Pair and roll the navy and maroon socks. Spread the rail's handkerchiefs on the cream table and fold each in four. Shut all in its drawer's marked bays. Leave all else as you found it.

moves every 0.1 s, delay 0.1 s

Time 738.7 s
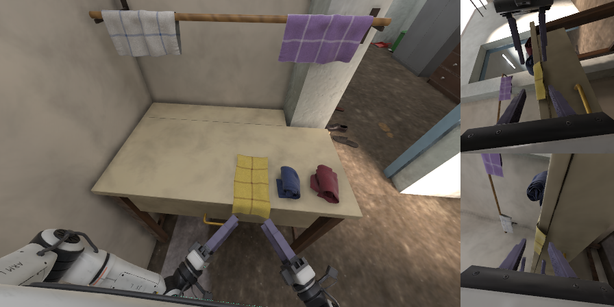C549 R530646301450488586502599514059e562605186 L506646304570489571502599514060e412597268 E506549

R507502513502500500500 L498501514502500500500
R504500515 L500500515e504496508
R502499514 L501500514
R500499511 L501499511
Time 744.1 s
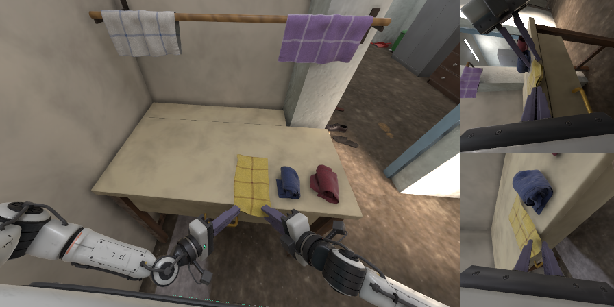C549 R531642309463562569532578446025e619586222 L508641311569526567496594467002e400583276 E506549

hold
L500500500
hold
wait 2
R500500500500500500492
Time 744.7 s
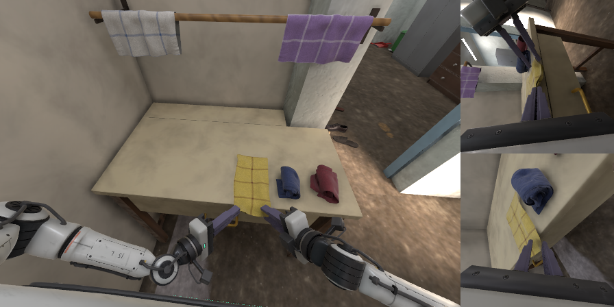C549 R531642309463564567533577445025e619585225 L508641311569527567496594466002e399582276 E506549

R500500500500500500484
hold
R501500499499500500477
hold
hold
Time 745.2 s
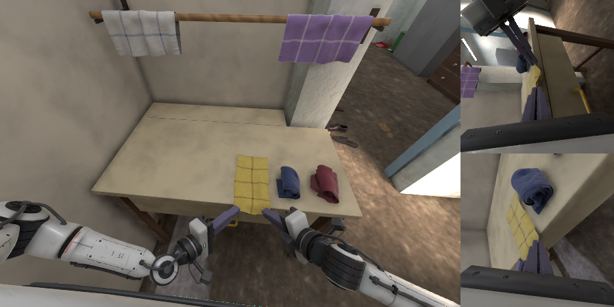C549 R531642309463565567533576444002e619585225 L508641311569527567496594466002e399582276 E506549

hold
hold
R501500500502501504500 L500500500499500500500
R501499499505502508500 L500500500498500500500
R502498499506503511500 L499500500498500500500
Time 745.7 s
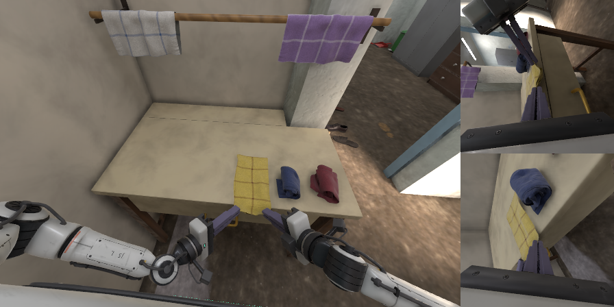C549 R531642309461562568529579445002e619585223 L508641311569528567496594465002e399582276 E506549

R502497499507503514500 L499499500498500500500
R501497499508503515500 L499498499497500500500
R500497498508504516500 L499497499497500501500
R501497497505504514500 L499496498495500501500
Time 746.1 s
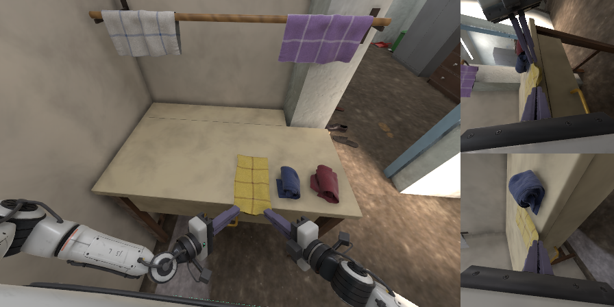C549 R532641308453545576509588454002e618587211 L508641311569530565496592462002e398581277 E506549

R501497496501503511500 L499496498493500500500
R500494497496502507500 L500494497492500501500e496488507
R500491497492501503500 L499491496490500501500e495485509
R500489496490500501500 L499490496490500501500
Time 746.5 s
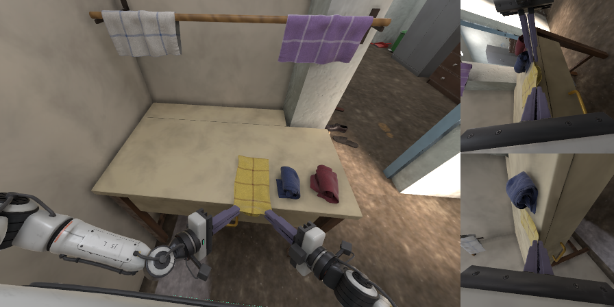C549 R532638307450539577495588452002e612589201 L508638310569538562495588452002e396577278 E506549

R500488495490500501500 L500489495491500501500
R499488495491500501500 L500488496492500501500
R499490496493500501500 L499490496493500501500
R500494498 L500495497
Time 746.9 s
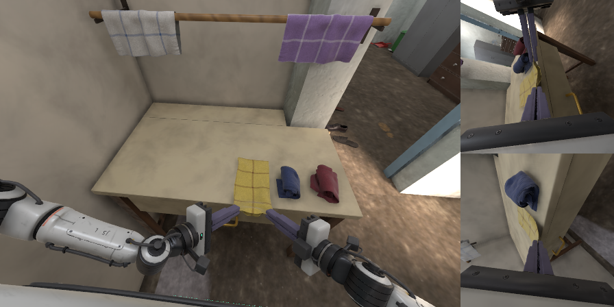C549 R532633305450549571493580441002e622581211 L507633308568547556494580441002e394571281 E506549

R500498499499499500500
hold
hold
hold
R501496499496501500500 L499496498496500500500
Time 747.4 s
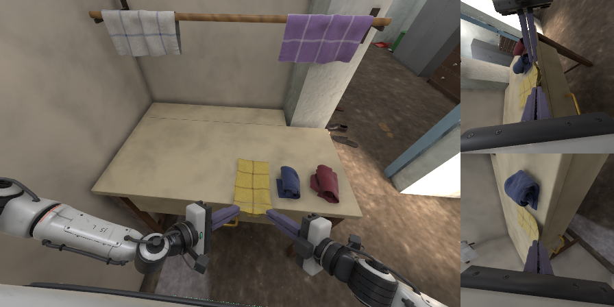C549 R532632304449550570493579439002e624579213 L507632307568548555493579439002e394569282 E506549

R501492496492501501500 L498492495491500501500
R501490493489500501500 L497489493489500502500
R502489492488500501500 L497488493488500502500
R502487492486500502500 L497486493486500501500
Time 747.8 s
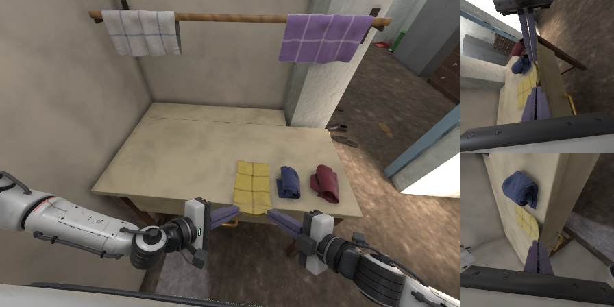C549 R532629303449556565492572431002e627574218 L507629305568555549492572431002e392564284 E506549

R502486492485500502500 L497485493484500502500
R502485494484500501500 L497485494484500503500e501462515
R502484496483500501500 L497484496484500502500
R502484496483500501500 L497484497484500502500
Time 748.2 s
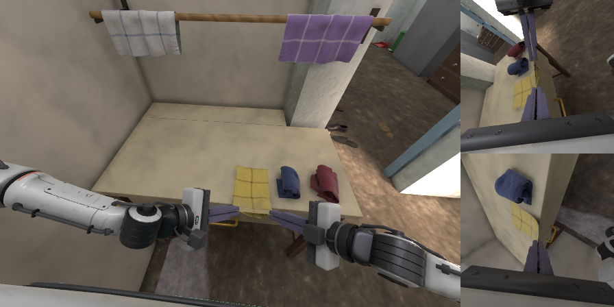C549 R532623299447567551490555417002e631566225 L506623302567566535490555417002e392551289 E506549

R502484497484500501500 L497484497484500503500
R502485498486500501500 L498484498485499503500
R502486498487501500500 L498486499487499503500
R502487499488501500500 L497488499489500502500
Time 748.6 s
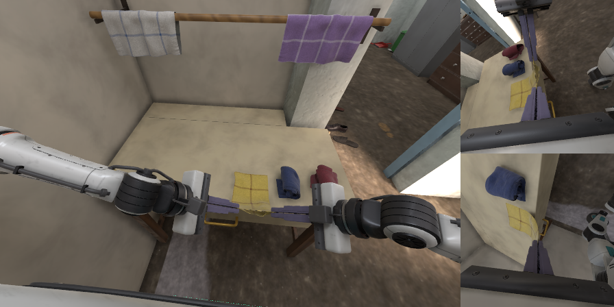C549 R532616297444576534489534407002e632562233 L506615300565574519489533406002e394534293 E506549

R502489499491500500500e499494512 L498490500491500502500
R502494500495500500500 L498494501494499501500e506481501
L498498501498500501500e500495499
R502501501 L498501501500500501500e498502499
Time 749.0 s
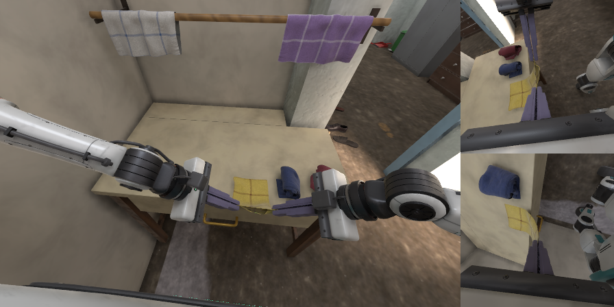C549 R532611297443579524489521403002e631560237 L505611300564576509489520403002e397522294 E506549

hold
hold
R502502504497501499500 L498503504497500502500
R502504508494501499500 L498505508495500502500e512485505
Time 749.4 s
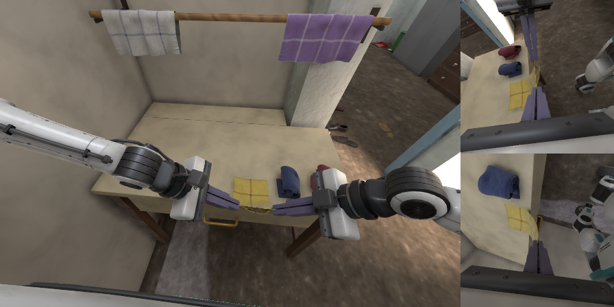C549 R532610297443579523489521403002e631560237 L506610300564577508489520403002e397522294 E506549

R502505511493500500500 L499505512494500502500e511488505
R502505511492500500500 L499505514493499502500e508495504
R502505512491501500500 L499506515491499502500e504508504
R502505514490501500500 L499506516491500502500
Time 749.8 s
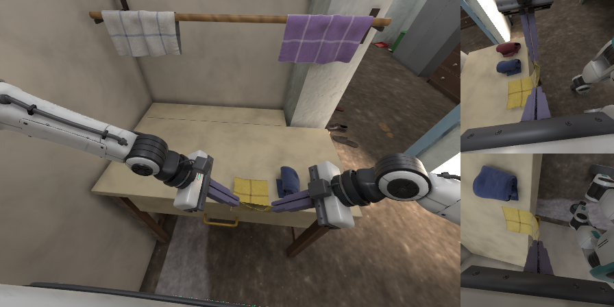C549 R532612300442580515489510401002e629562243 L506612304562578501489510401002e401518296 E506549

R502506515490500500500 L499506517490500502500
R503507516490500500500 L499507517490500502500
R503507517490501500500 L500507518491500502500
R504507519491501500500 L500507519492500502500
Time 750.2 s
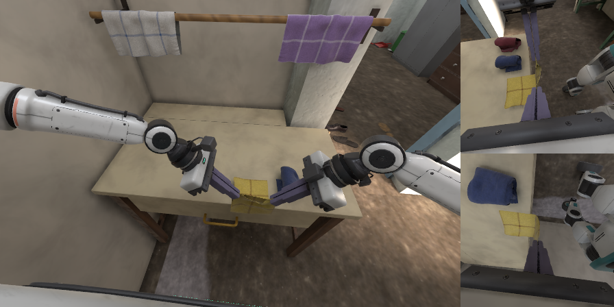C549 R532614305441581504489497401002e624565251 L506614310561579491489497401002e402527298 E506549

R504508520491500500500 L500508520491500502500
R504508520491500500500 L500508520491500501500
R504509519492501499500 L500509520492499501500
R504510519493501499500 L500510519493500502500e518513508
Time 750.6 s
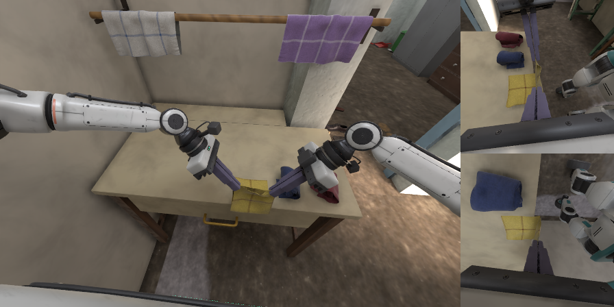C549 R533617313440580492489483402002e618568259 L507617318559578480489483402002e406535301 E506549

R504513518494500500500 L499512518494500502500e518512507
R504515517495500500500 L499515517495500501500e516513505
R504517516495501499500 L499517516496500501500
R504518515495501499500 L499518515496500502500
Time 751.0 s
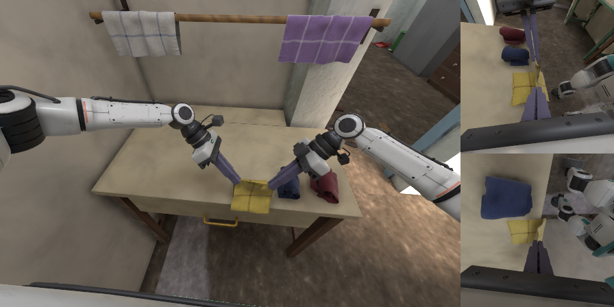C549 R534622322439577484490472405002e611569266 L508622326559575471489472405002e414542304 E506549

R503517514496500499500 L499518514496499502500
R503517512497500499500 L499517513497499502500
R503517511498500499500 L498517512498500501500
R503517510498500499500 L498517510
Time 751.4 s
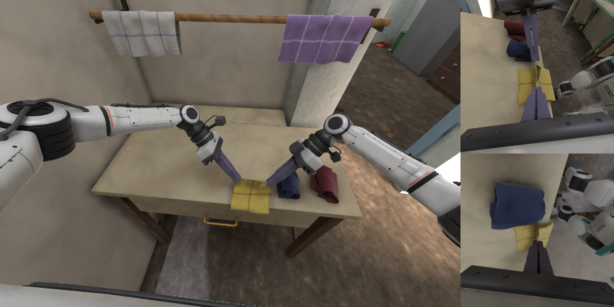C549 R535628328438576479489466407002e604571272 L509628332558574467490466407002e422548305 E506549

R503517509 L498516509499500501500
R503516507499501498500 L498515509499500502500
R504514506 L498514507499500502500
R503512505499500499500 L498512505
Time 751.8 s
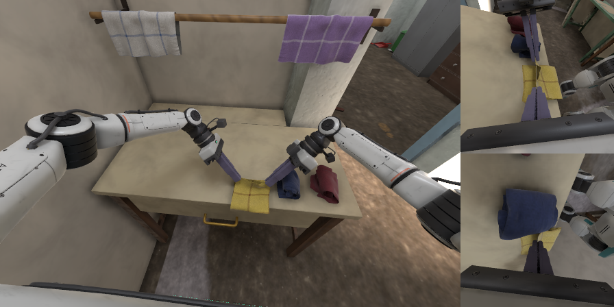C549 R535634331438575477489463408002e598572275 L509634336558573465490464407002e429554305 E506549

R503508503 L497508504
R502505501 L496504502500500501500
hold
hold
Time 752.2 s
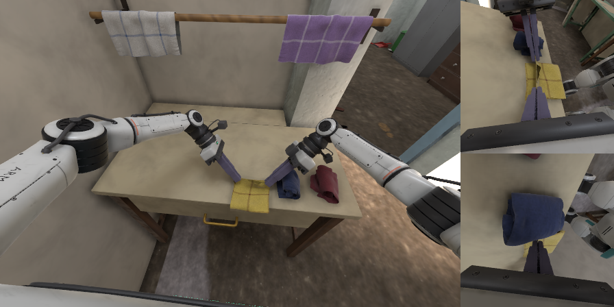C549 R535637333438575477489463408002e595572277 L509637338558573464490463408002e432556305 E506549

R502504500499500499500 L497504501
R502505501 L497505502499500502500
R501506502499500499500 L496506502
R501506502 L497506502499500501500
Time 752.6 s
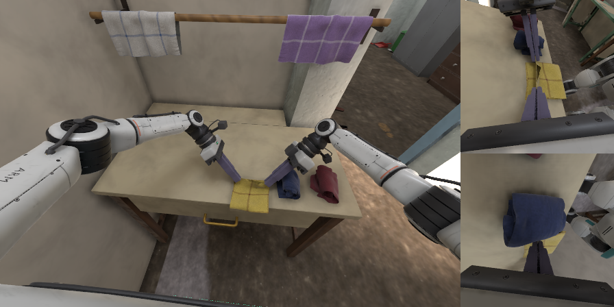C549 R535637333438575476489462408002e594572277 L509637338558573464490462408002e433557305 E506549

R501506501498500499500 L497506502499500501500
R501506501 L497505502499500501500
L497504501
hold
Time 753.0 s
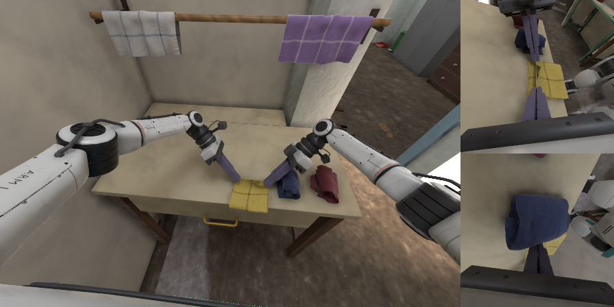C549 R535639334438574475490461409002e591572279 L509639339558572463490461409002e436559305 E506549

hold
R502503500500500499510 L498503501500500501510
R502502500500500499512 L498502502500500501512
R501502501
R501502501500500499518 L498502501500501502518
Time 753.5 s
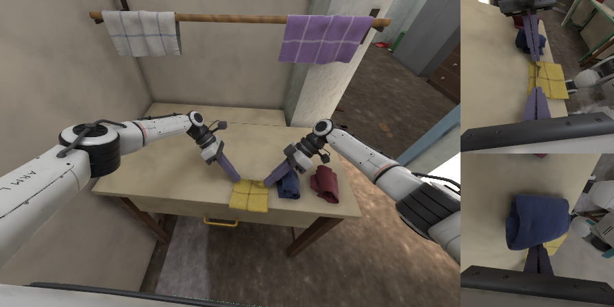C549 R535639334438574475489461409002e591572279 L509639339558572463490461409002e437559305 E506549

L498502501
R500501501500500499500 L500501501
hold
hold
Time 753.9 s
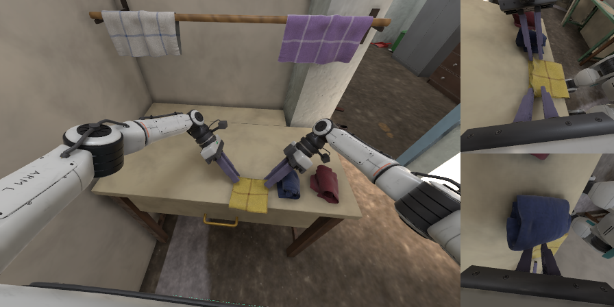C549 R535639335439575475489461409020e591572280 L509639340557573462490461409020e439559305 E506549

hold
R500500503501500500500 L501500503501500499500
R500499507502500500500 L501499507502500499500
R501497510503500500500 L501497509503499499500
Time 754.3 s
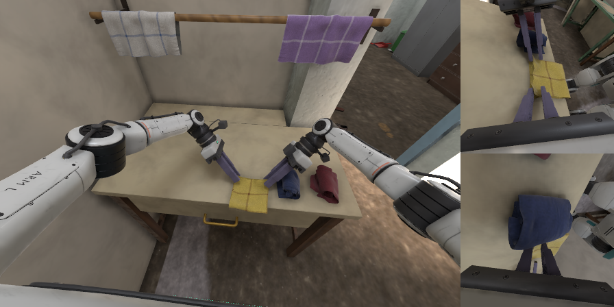C549 R535639336439575476489462408020e590572280 L509639341557573463489462408020e439559305 E506549

R501496511503500500500 L501495510503499499500
R502493511505499500500 L501493511505500499500
R503490512507499500504 L500490512508500499504
R507483512511500499500 L496483513511500499500
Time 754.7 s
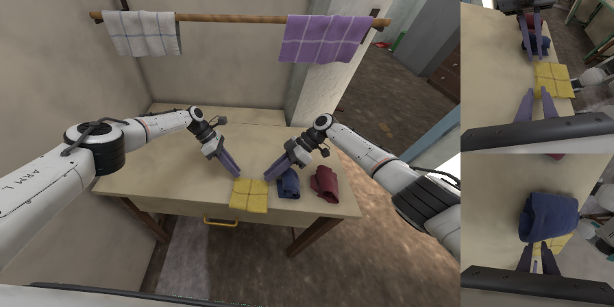C549 R536637340439577480490468406020e589570281 L509637345558575468489468406020e439558305 E506549

R508476511514500499507e532493487 L493476513513500498507
R510473506516500499500e537494482 L492472510516500498500
R511473503517500498509 L490472507518500498509
R511473501517500498500 L489473504518500498500
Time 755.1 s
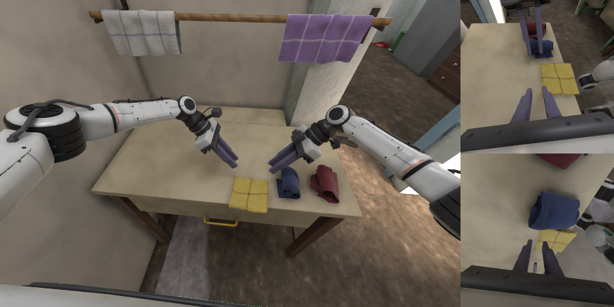C549 R540626344441581498489490401029e601567276 L506626351560579485489490401029e424549305 E506549

R511474501517500499500 L489475502516500498500
R511477500515500500500 L490477501514500498500
R510481499511500500500 L491481500511501498500
R506489500506500499500 L495489499506501499500
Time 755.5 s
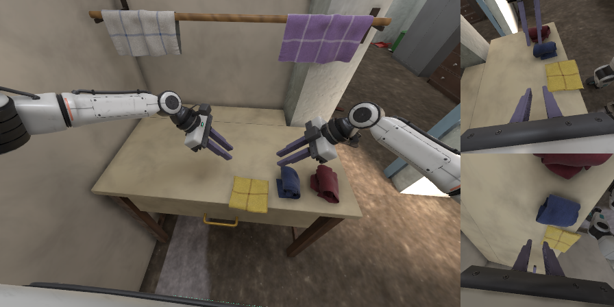C549 R545615345443580518489514402029e614565266 L501615352563578505490514402029e408540301 E506549

R501496501
hold
hold
L500500500
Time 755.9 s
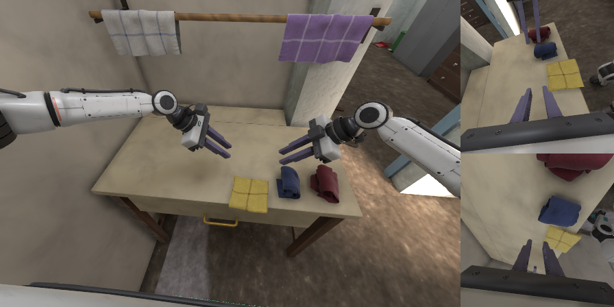C549 R546613345444580521489517402029e616564263 L501613352563577507489518402029e404538300 E506549

hold
B500500497
B500500487
B500500473
R502500499 B500500459
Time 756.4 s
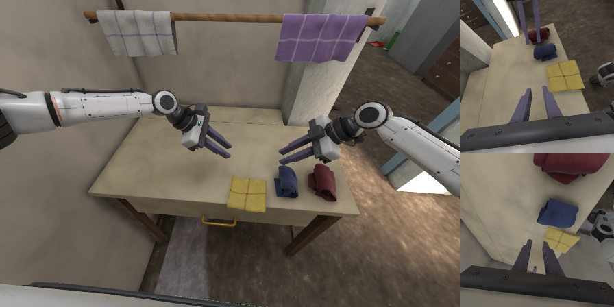C549 R546613345444580520489517402029e616564265 L501613352563577507489517402029e404538299 E506549

L501500500 B500500448
L501500500 B500500439
L501500500 B500500432
R501500500 B500500428
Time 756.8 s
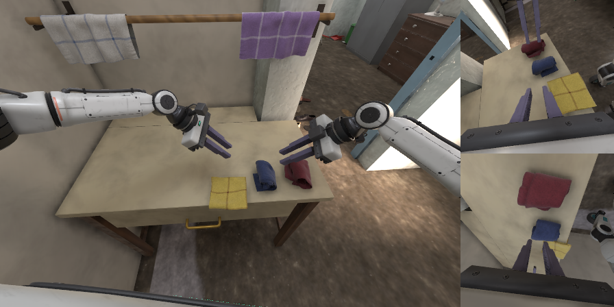C549 R546613344444580520489517402029e615564266 L501613352563577507489517402029e402539297 E506549

B500500428
B500500431
B500500436
B500500444
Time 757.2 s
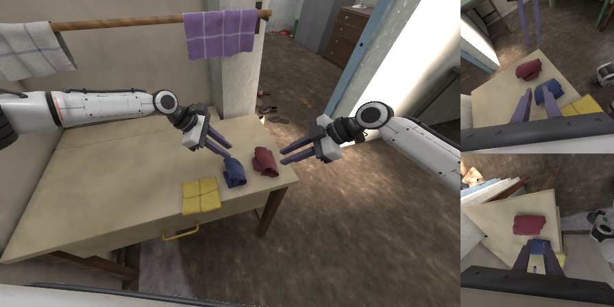C549 R546613345444580520489517402029e617564263 L501613352563577506489517402029e405539300 E506549

R499500500 B500500454
B500500466
B500500480
R499500500 L499500500 B502500493
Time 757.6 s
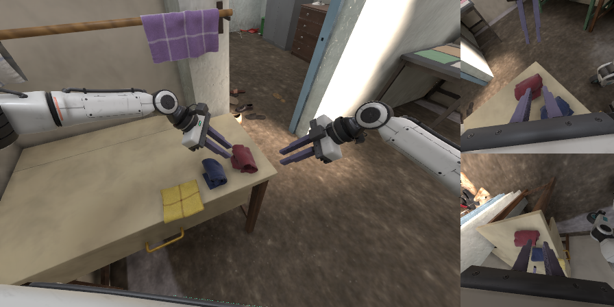C549 R546613345443580521489517402029e616564264 L501613352563578507489517402029e404538299 E506549

R498500500 L498500500 B513500500
B527500501
R500502503 B536500501
B533500500
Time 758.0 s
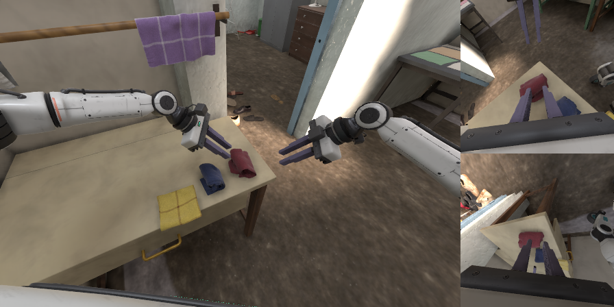C549 R546613345444580521489517402029e616564261 L501613352563577507489518402029e404539298 E506549

B521500500
B507500503
B502500515
B504500531
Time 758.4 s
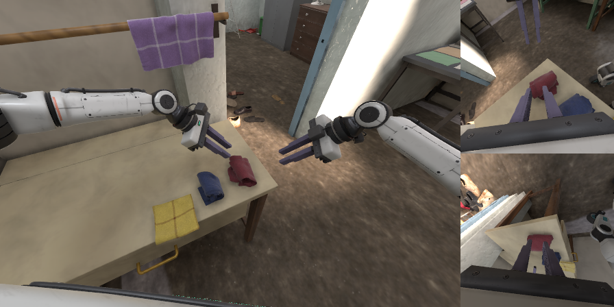C549 R546613345443580520489517402029e616564263 L501613352563577506489517402029e405539300 E506549

R499501501 L498501501 B508501546
R498501502500499500500 L498501501 B512501557
B514501565
B514501568
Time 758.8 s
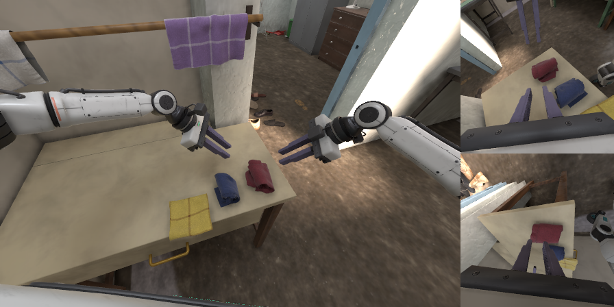C549 R545613345443580520490517402029e617565260 L500613352563577507489517402029e406539301 E506549

L500500500 B514501567
B513500562
B511500553
B508500540
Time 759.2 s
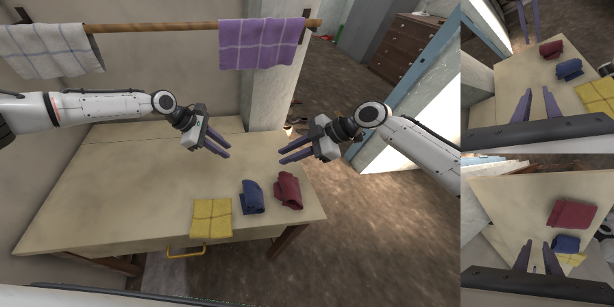C549 R545613345443580520490517402029e617564261 L500613352563577507489517402029e406539301 E506549

R501500499 B505500524
L501500500 B502500509
R502500499 L502500500
hold
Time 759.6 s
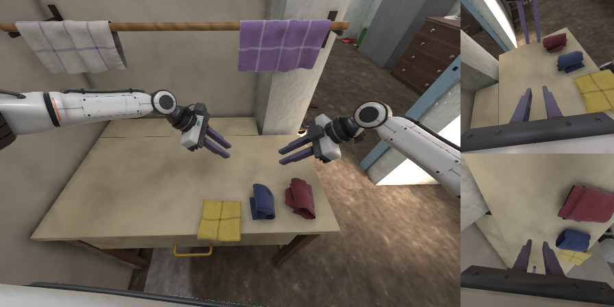C549 R545613345443580520490517402029e616564264 L500613352563577507489517402029e404539299 E506549

hold
hold
R501498501503501498503 L501498501503499501503
R503495502507501496500 L502495501507498501500
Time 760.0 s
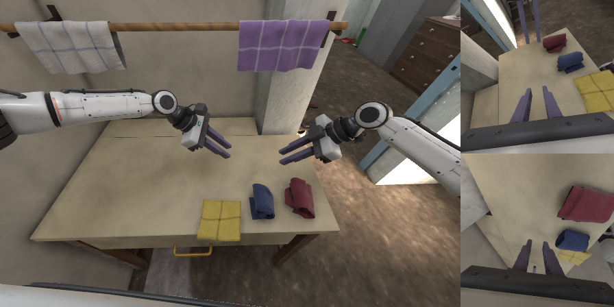C549 R546613345444580521490518402029e616564263 L501613352563578507489518402029e404539300 E506549

R503493502509501496500 L503493501509498501500
R503492503510501496500 L503493501510498501505
R504492504510502495500 L503492502511497501500
R504492504511502494504 L503491502512496501500
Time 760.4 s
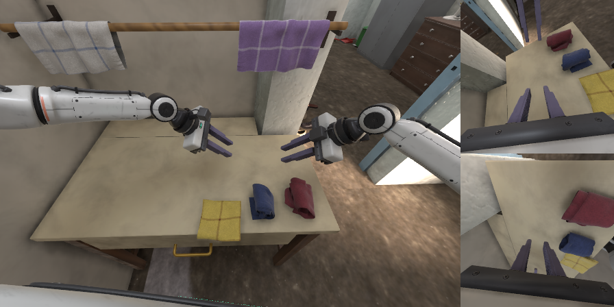C549 R547610346450580533490532406032e619563260 L502611352561576520492532405034e403534299 E506549

R504491505512502494500 L503490502512497502500
R504490505512502494500 L504491501512497502504
R504490506513502493500 L504491501513497502500
R505489506514502493504 L504489502515497501500
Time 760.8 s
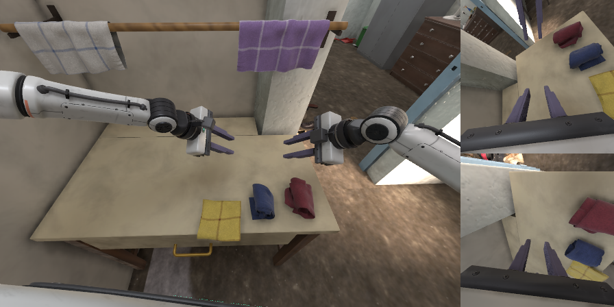C549 R549606348459577549491550414036e622562256 L503607353558573537495549413038e403525299 E506549

R505488506514502493500 L503487504516496501500
R505488507515502492500 L502487505516495502504
R506488508516503492500 L502486505517495502500
R506487508516503492504 L502486505517496501500
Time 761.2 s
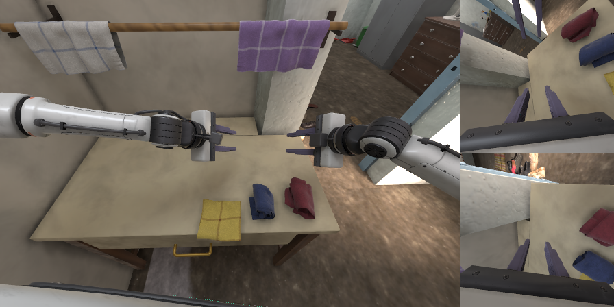C549 R551601351469568567495569428040e624562253 L505601354553563557499568426042e400533297 E506549

R505486508516503493500 L502485504517496501500
R505486508517504494500 L502485504518496502500
R506486508517505496500 L503485505519496502500
R506485509518506498500 L503485505518497501503e508517502
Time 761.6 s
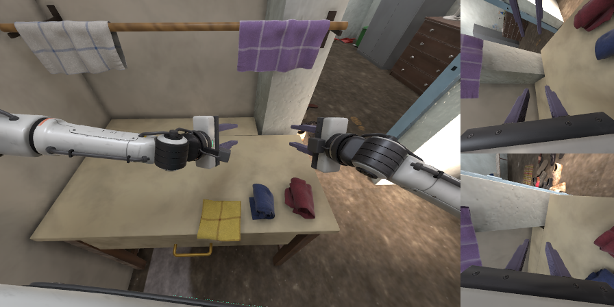C549 R554595354479552583499585447044e624566250 L506595356548546575501585447042e401542297 E506549

R506485510519506498500 L503485506518497500500e510514503
R507485510518506499500 L502486507518497501500
R507485510518506499500 L502486508518497501500
R507486510518506499500 L502486509518497501500
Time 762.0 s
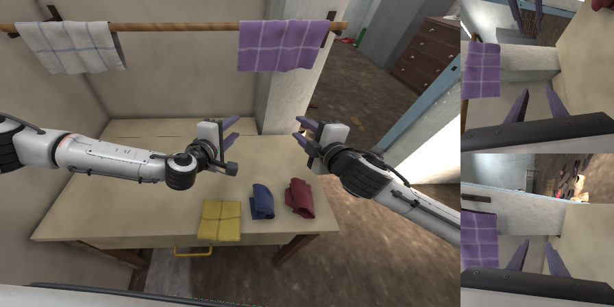C549 R556588358488528595497596472044e622574246 L507588359544525586502596472045e405548299 E506549

R507485511518506499500 L502486509518497501500
R506485511518506498500e483522497 L501485509518496501500
R505485510518506499500e481521499 L501485509517497501500
R505485510517506499500 L502486509517497501500
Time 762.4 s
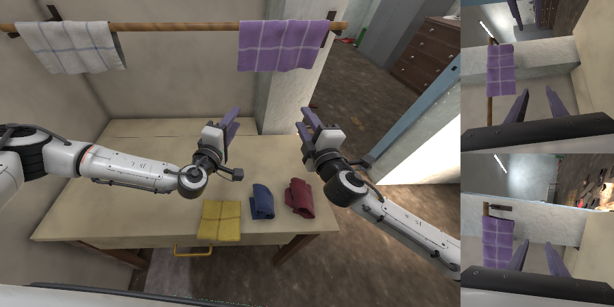C549 R559582363497501600498600498044e615584243 L507582363539501592501600499045e410555299 E506549

R504485510516506499500 L501486509516497501500e514507503
R503485510516505500500 L501486508516497500500e513506503
R503485510516504501500 L501486510515497500500e513506503
R503485511515503501500 L501488510514498500500e513505503
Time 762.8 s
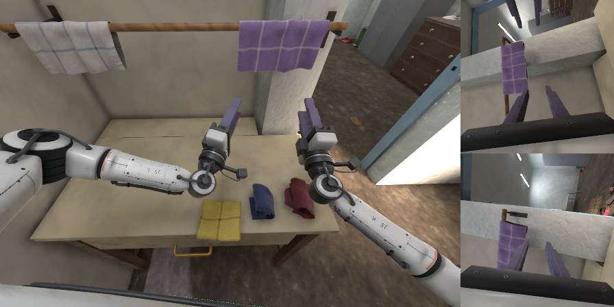C549 R561576368505477597499597523044e606592244 L508575367535478591500597524045e416558301 E506549

R502484511514503501500 L501487511514498499500
R502485510513503501500 L501488511513498499500
R501487510512502501500 L501489510512498500500
R501488510511502501500 L501490510511498500500
